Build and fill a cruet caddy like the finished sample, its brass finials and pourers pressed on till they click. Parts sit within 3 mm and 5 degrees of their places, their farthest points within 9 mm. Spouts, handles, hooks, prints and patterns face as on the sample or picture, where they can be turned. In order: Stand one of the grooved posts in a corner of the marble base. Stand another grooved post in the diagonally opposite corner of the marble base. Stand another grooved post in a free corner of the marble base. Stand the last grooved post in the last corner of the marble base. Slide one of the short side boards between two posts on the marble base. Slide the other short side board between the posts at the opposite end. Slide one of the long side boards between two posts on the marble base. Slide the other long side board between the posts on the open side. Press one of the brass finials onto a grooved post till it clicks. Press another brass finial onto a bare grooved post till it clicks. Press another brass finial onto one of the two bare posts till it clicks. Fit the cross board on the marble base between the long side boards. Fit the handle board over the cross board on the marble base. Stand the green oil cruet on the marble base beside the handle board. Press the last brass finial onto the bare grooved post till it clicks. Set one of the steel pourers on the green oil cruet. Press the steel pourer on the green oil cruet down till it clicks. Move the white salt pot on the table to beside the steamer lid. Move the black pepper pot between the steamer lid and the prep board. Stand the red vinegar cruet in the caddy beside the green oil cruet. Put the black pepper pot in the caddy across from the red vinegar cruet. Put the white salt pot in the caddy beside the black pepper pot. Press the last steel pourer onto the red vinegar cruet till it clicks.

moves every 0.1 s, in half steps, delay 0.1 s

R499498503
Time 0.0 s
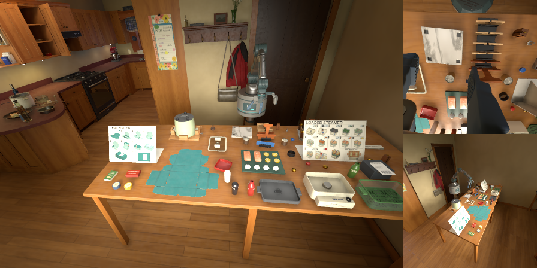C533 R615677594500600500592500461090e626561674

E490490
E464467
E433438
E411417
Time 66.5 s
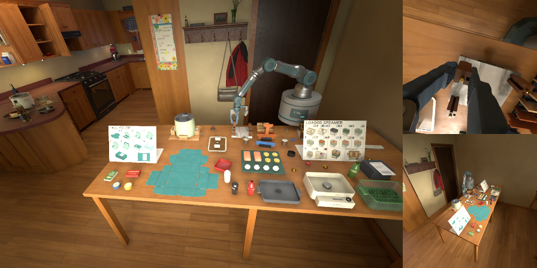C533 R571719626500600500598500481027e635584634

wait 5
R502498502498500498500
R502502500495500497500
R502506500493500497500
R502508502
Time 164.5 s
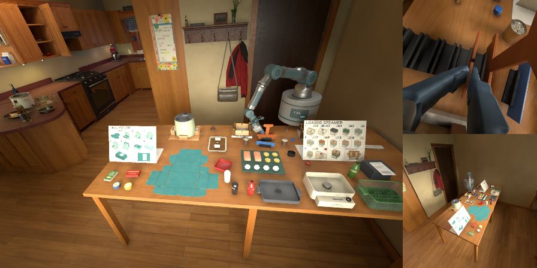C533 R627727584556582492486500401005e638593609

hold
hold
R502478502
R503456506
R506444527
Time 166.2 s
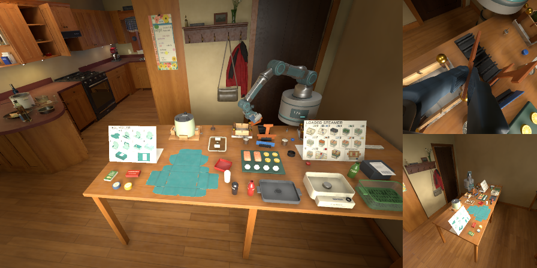C533 R607701596548582532556500417005e642585607

R440494512500434500500
R444496512501434501500
R449498510501436502500
R454498510499438503500
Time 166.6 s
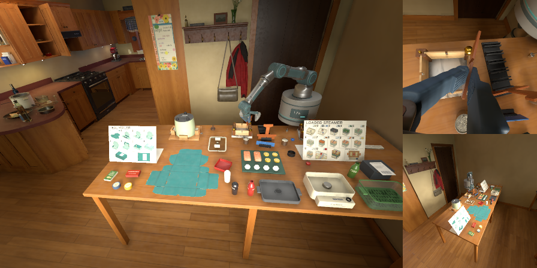C533 R593700599526581552590499457005e643589600

R457500507499446503500
R458514506501466502500
R463532507
R477536507500498500500
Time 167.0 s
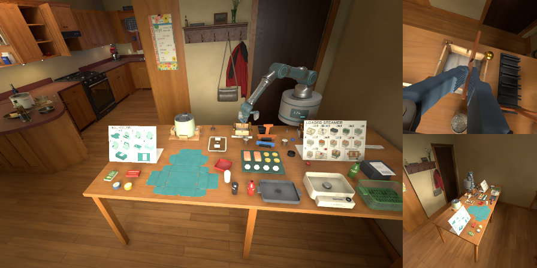C533 R583704600511581557598500482005e643592599

R492526501
R504512499
hold
hold
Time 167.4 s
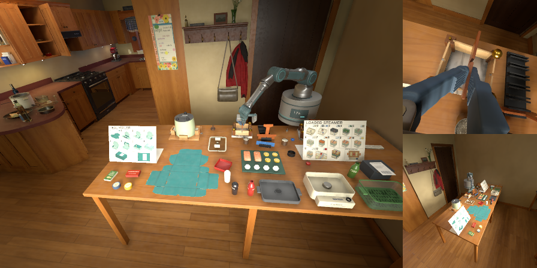C533 R582708600511582557598500482005e642595599

hold
hold
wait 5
R503500504498502498500
R503504504
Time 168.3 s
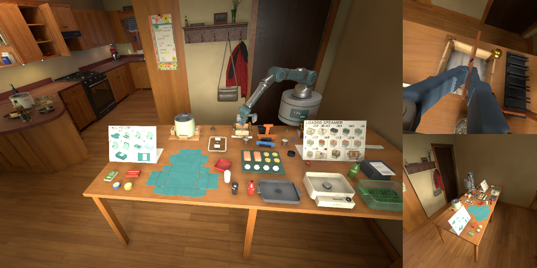C533 R582708600511582557598500482005e642595599

R503508504496502499500
R504508501
R504506501496500501500
R504506501
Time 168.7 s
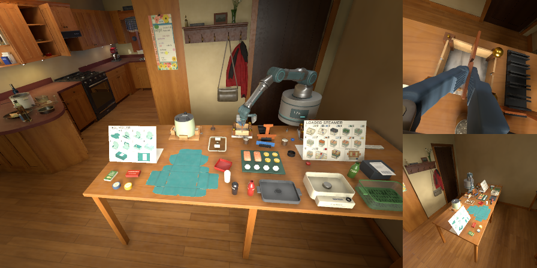C533 R582710601512583555598498481005e641596600

R502506502
R502508502498500500500
R502508502496500501500
R504508501
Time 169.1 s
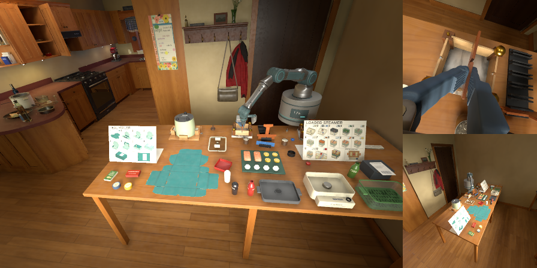C533 R582712601512584553598498481005e641597600

R502508502
R502508500
R502508500
R502508502
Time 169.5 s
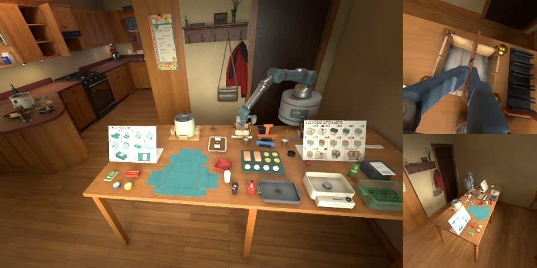C533 R582714601512584553598498481005e640598600

R504506501
R505504503
R505504503502500500500
R504506501506500499500
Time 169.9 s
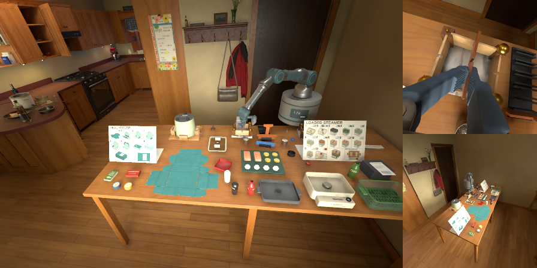C533 R582715601512584553598498481005e640599600

R504506499506500499500
R502504500504500499500
R500502500
R502506500
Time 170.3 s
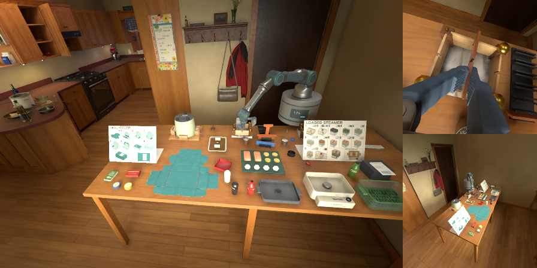C533 R582717601513582556598498481005e640603599

R502510500
R504510501
R504510501
R504510501
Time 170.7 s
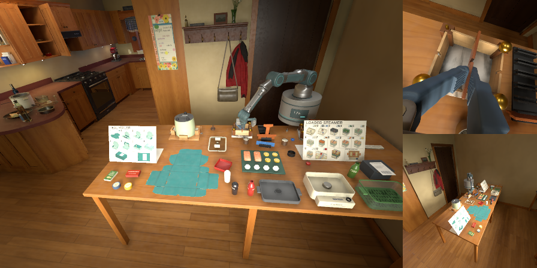C533 R582718601512582556598498481004e640605599

R504512501
R505512503
R505512503
R505510503
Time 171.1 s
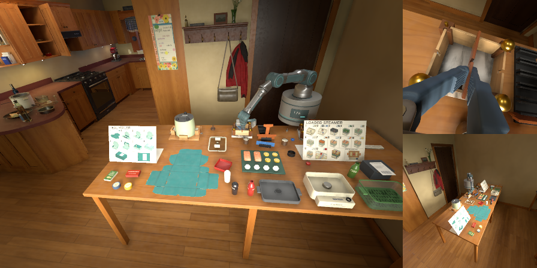C533 R582721601512582556598498481004e640606598

R503510504
R504512501
R504512501
R504510501
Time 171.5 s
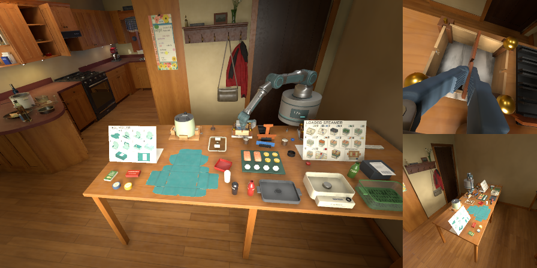C533 R582723601512582556598498481004e639608598

R503508504
hold
R502498502
hold
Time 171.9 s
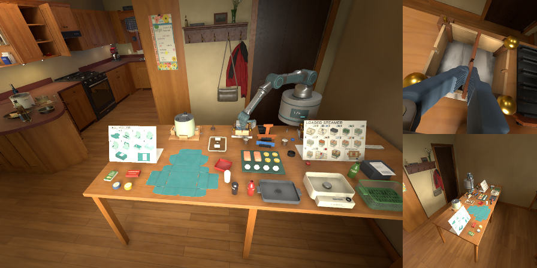C533 R582723601513582556598498481005e639609599

hold
hold
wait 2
R505500503500500502510
hold
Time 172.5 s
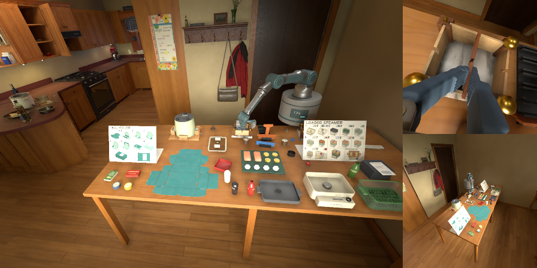C533 R582723601513582556598498481005e639609599

hold
hold
R502498502
hold
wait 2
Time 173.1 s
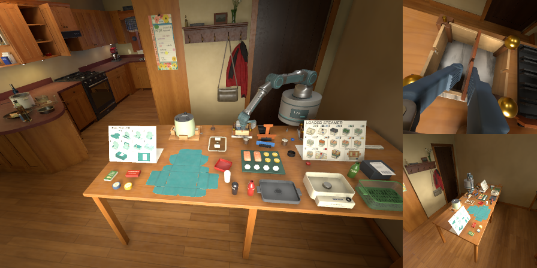C533 R582724601512582556598499481016e639609599

R506478499
R510458498
R518440497
R528434497498502500500
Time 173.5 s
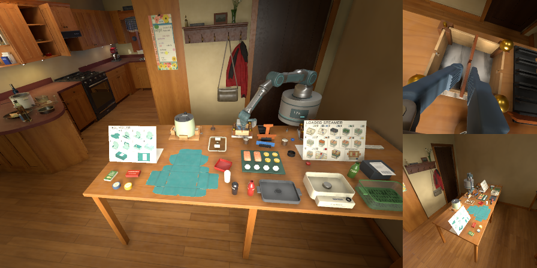C533 R584717601512582556598499481016e641601598

R541440490495510507500
R551454488493522516500
R552468486491534523500
R546474486485544527503
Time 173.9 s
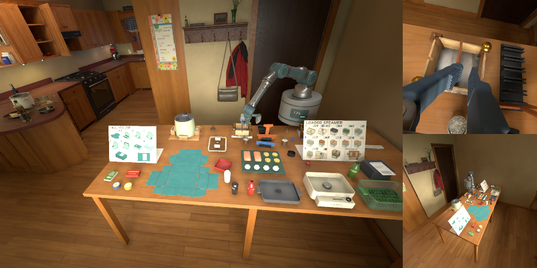C533 R592708599511585552595506471016e644588598

R548476485483548528500
R553472485483550527500
R560470481484550526500
R563468479482550523500
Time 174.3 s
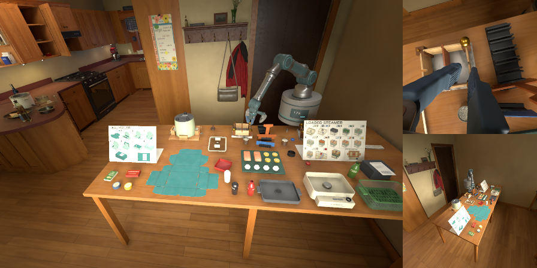C533 R603702595508593537573520435019e652569601

R563468478482552521500
R559470478481552520500
R555472479481552518500
R553472474481554515503
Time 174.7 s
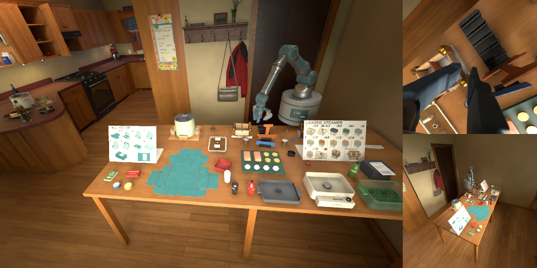C533 R614697590504597524545519413019e659559604

R560466461480552511500
R567462448480550510500
R558466441480548508500
R539476442481546506500
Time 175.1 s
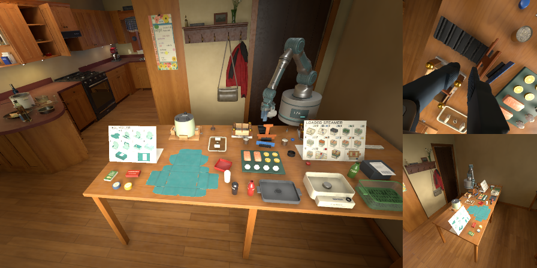C533 R627691581501600509508509401022e669548606

R524494453486534503500
R516508465492520502500
R512520483496508500500
R505520495
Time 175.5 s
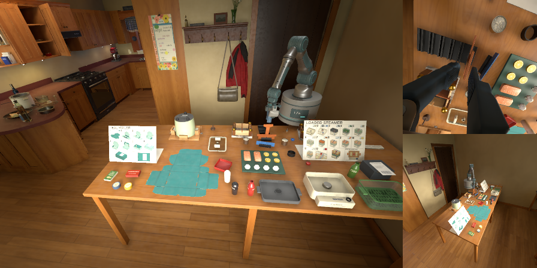C533 R631691572499600500486500401022e673546603

R502512502
R502502502
R504498501500500500500
hold
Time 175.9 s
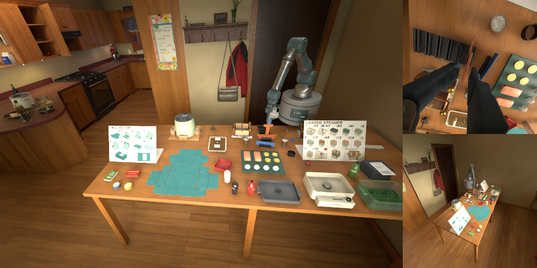C533 R631693572500600500486500401022e672547602

R502500502
R503512504
R505528505
R505538503
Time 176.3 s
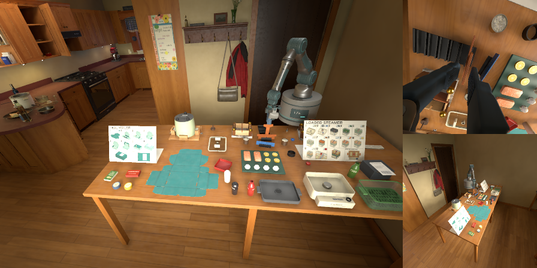C533 R632696572500600500486500401022e670549601

R502540502500498500490
R503532504
R503520506
R503506506
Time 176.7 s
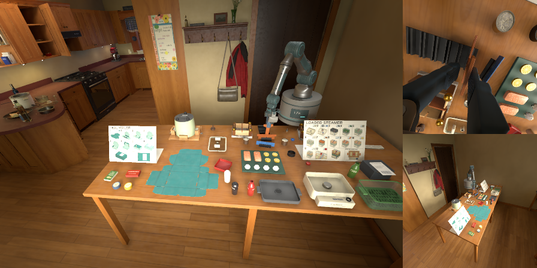C533 R632703573500600500487500401012e667554599

R504500503
hold
R502498500500500500488
hold
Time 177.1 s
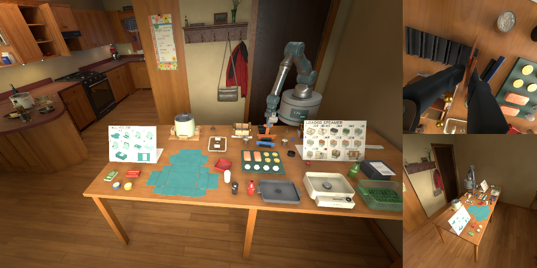C533 R632704573500600500487500401008e667554599

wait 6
R502498502
hold
hold
R502480502
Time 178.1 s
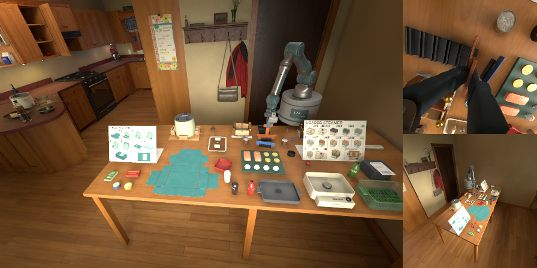C533 R632704573500600500487500401005e667554599

R503460504
R500436512
R494426527
R481428553500502500500
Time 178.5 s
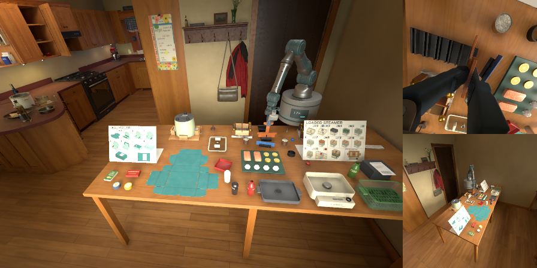C533 R631697574500600500487500401005e670549602

R470442579
R461460596500504500500
R452472602
R435478593502502500500
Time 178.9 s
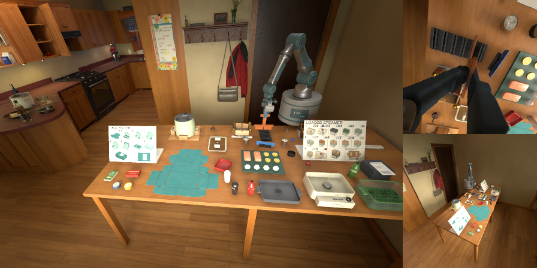C533 R624684591500600499485499401005e672541618

R417480580502504500500
R402484556
R390488533500502502500
R387490514500502502500
